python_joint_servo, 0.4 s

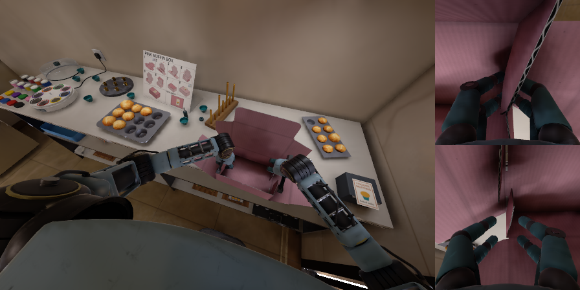R joints 17 32 -44 112 14 -84 -37, 472 -150 105, 46 -3 -89, 7 100 1, 34, tips 19 -25 131, 19 25 131, -19 25 131, -19 -25 131. L joints 34 23 -60 86 33 -80 -42, 466 93 25, 16 -2 -99, 7 100 -1, 0, tips 18 2 130, 19 -10 130, -19 -4 129, -19 8 129. Torso joints 883. Base. Head 18 55. Camera 118 22 693, 55 18 -82, 31 -95 0
right.servo_j([0.303, 0.553, -0.763, 1.963, 0.245, -1.468, -0.650])
right.gripper.move(0.034)
right.move_thumb(0.019, -0.025, 0.131)
right.move_index(0.019, 0.025, 0.131)
right.move_middle(-0.019, 0.025, 0.131)
right.move_ring(-0.019, -0.025, 0.131)
left.servo_j([0.586, 0.399, -1.054, 1.508, 0.582, -1.397, -0.739])
left.gripper.move(0.000)
left.move_thumb(0.018, 0.002, 0.130)
left.move_index(0.019, -0.010, 0.130)
left.move_middle(-0.019, -0.004, 0.129)
left.move_ring(-0.019, 0.008, 0.129)
torso.move(0.883)
base.move(0.000, 0.000, 0.000)
head.move(0.315, 0.959)

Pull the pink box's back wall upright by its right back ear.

right.servo_j([0.078, 0.803, -0.401, 2.193, 0.711, -1.397, -0.748])
right.move_thumb(0.019, -0.024, 0.131)
right.move_ring(-0.019, -0.025, 0.130)
left.servo_j([0.589, 0.387, -1.056, 1.472, 0.587, -1.384, -0.751])
left.move_thumb(0.018, -0.011, 0.123)
left.move_index(0.019, 0.010, 0.120)
left.move_middle(-0.019, 0.013, 0.120)
left.move_ring(-0.019, -0.011, 0.120)
